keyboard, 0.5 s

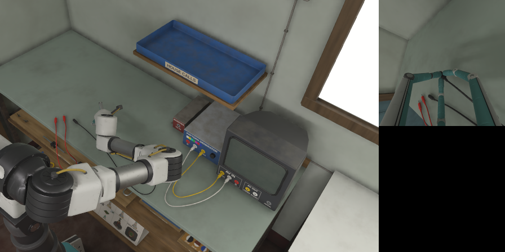R -308 1223 1143, -24 61 75, 19 79 -58, 7, tips 0 -8 198, 10 3 199, -11 4 199. Base. Camera 1283, 6 74 67, 100 -8 0

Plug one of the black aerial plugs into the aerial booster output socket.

> d64 s25 i1 e21 x7
